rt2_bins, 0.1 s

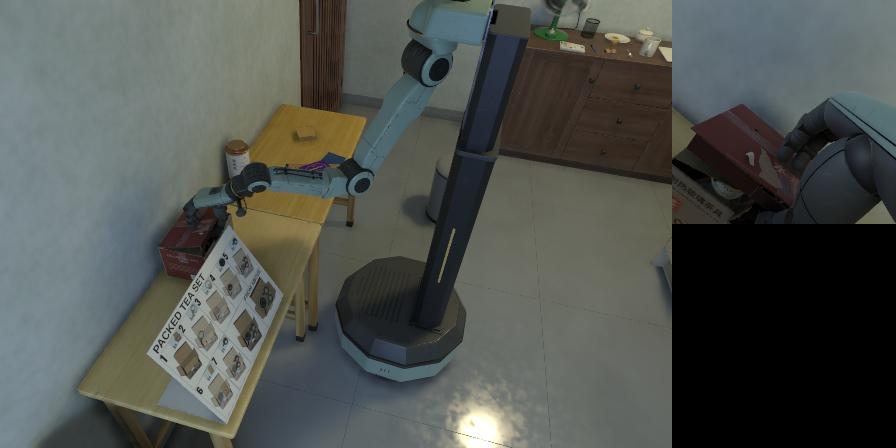R 621 438 882, 22 4 -97, 95 19 23, 58, tips 20 20 148, 27 96 150, 5 97 149, -16 92 145. Base. Camera -54 1312 1881, 20 -70 -68, -95 -31 4

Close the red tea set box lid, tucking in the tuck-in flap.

0 127 128 127 129 124 128 166 128 129 128 128 128 128 128 127 128 128 128 128 128 128 128
